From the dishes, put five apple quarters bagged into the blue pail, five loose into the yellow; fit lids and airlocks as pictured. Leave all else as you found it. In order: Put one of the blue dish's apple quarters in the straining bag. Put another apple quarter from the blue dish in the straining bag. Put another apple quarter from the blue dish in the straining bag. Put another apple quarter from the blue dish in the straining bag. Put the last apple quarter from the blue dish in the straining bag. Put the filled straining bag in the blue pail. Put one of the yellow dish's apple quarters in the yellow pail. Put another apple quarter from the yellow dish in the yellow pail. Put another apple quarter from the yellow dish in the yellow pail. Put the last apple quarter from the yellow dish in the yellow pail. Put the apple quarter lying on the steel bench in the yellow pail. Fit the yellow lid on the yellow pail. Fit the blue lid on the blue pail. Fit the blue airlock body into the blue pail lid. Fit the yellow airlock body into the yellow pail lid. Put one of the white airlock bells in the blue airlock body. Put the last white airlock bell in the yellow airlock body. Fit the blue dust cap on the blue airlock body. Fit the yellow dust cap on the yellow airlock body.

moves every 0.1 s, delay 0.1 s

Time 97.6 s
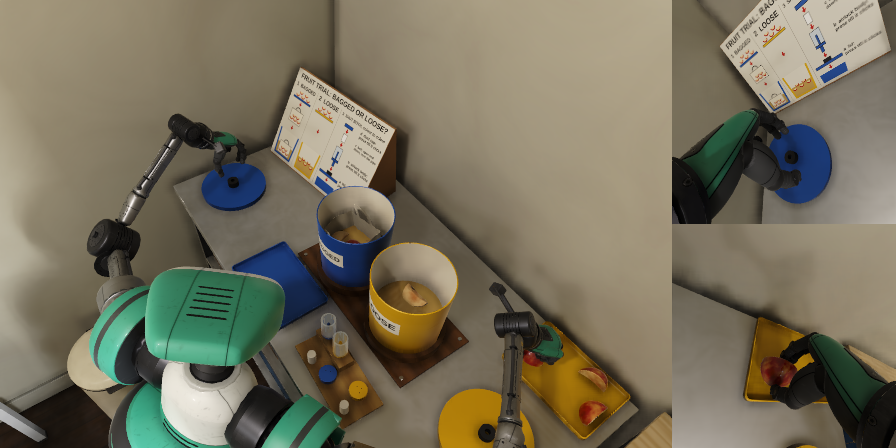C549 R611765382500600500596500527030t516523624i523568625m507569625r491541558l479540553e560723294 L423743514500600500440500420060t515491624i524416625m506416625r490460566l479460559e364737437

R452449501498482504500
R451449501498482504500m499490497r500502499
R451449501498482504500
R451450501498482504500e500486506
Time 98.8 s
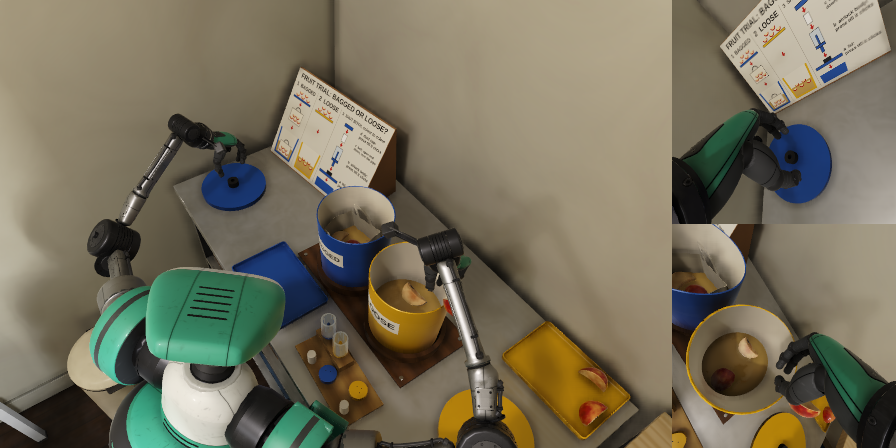C549 R547718398493599486548515587007t516539621i523561623m506561622r490543556l478541551e559706311 L423743514500600500440500420060t515491624i524416625m506416625r490460566l479460559e364737437

R489535510t499492504i501502502m501501503r500497510l501498509
R500523500501499501500t499492505i501502503m501500503
R501506499t499492503i501504501m500503502
Rt500505499i500496499m500496499r500500501l500500501
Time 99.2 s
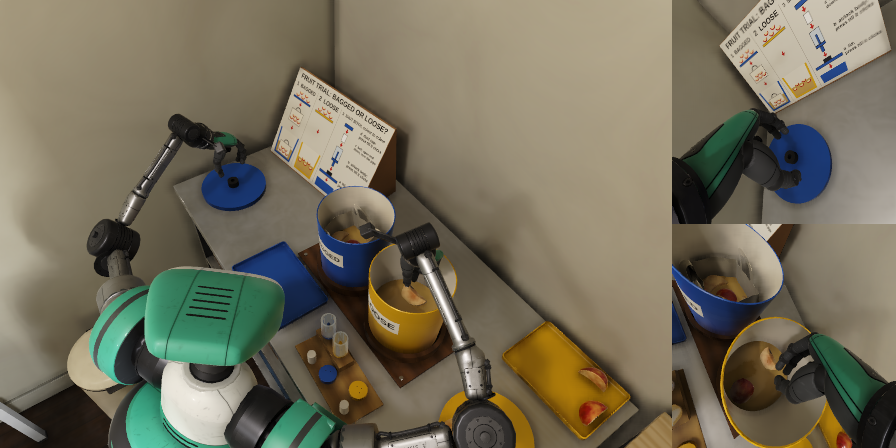C549 R540728405494598483538518591010t516536623i523561625m506560625r490540563l479539558e560708316 L423743514500600500440500420060t515491624i524416625m506416625r490460566l479460559e364737437

Rt500501500i500498500m500499500r500500501l500500501
Rt500500501l500499500
Rl500500501
hold
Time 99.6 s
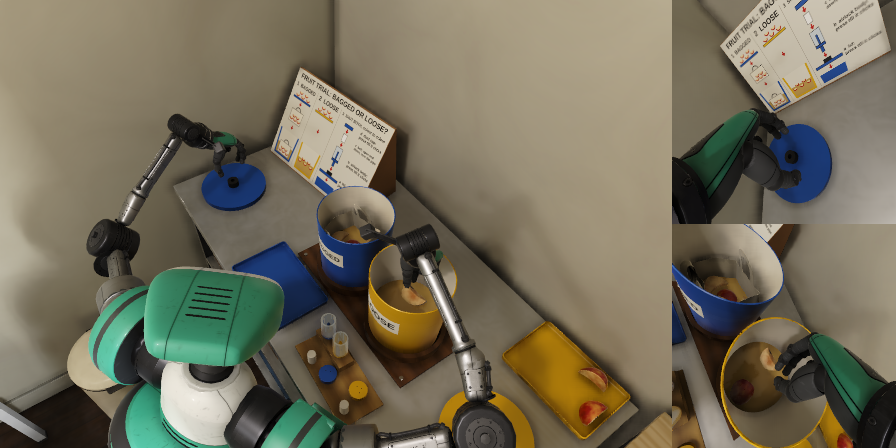C549 R539728405494598484537517591008t515536624i524559625m506559625r490540566l479539560e560708316 L423743514500600500440500420060t515491624i524416625m506416625r490460566l479460559e364736437

hold
hold
Rl500500499
hold
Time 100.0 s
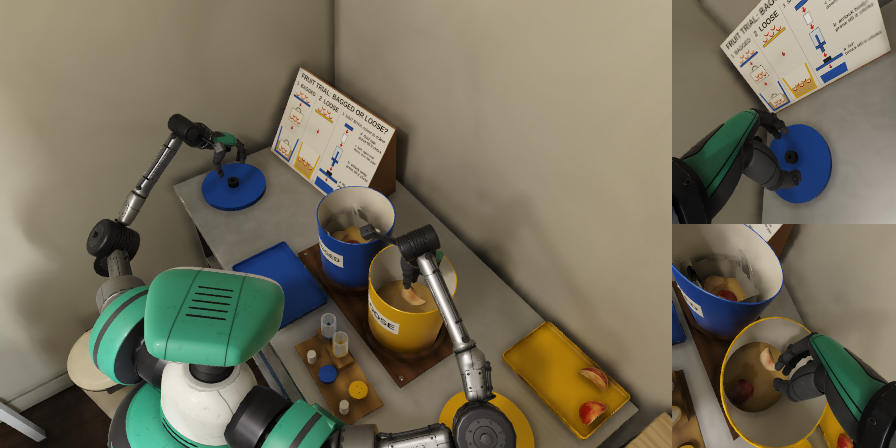C549 R540728405494598484537517591009t515534625i524559626m506559625r490540566l479539560e560708316 L423743514500600500440500420060t515491624i524416625m506416625r490460566l479460559e364736437

hold
hold
hold
hold
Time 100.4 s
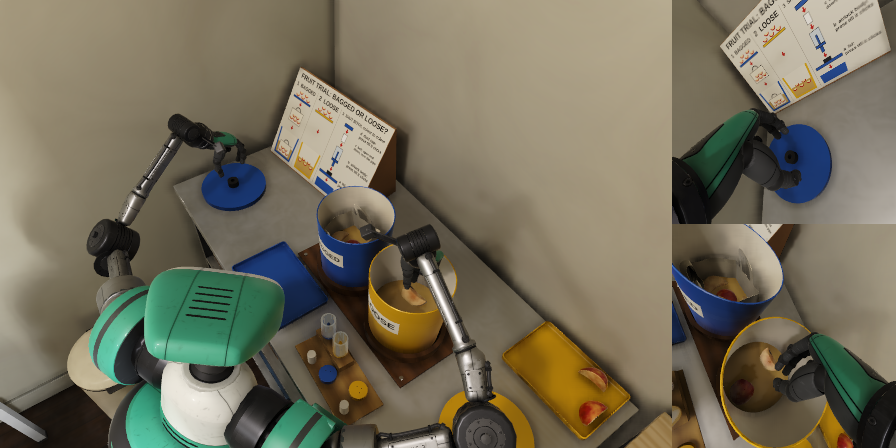C549 R540728405494598484537517591009t515534625i524559626m506559625r490540566l479539559e560708316 L423743514500600500440500420060t515491624i524416625m506416625r490460566l479460559e364736437

R500487500t500499500i500501500m500501500
R501473499t500493500i500507500m500507500
R507460496501501500500t500488500i500512500m500512500
R517457491502502499500t500484500i500516500m500516500
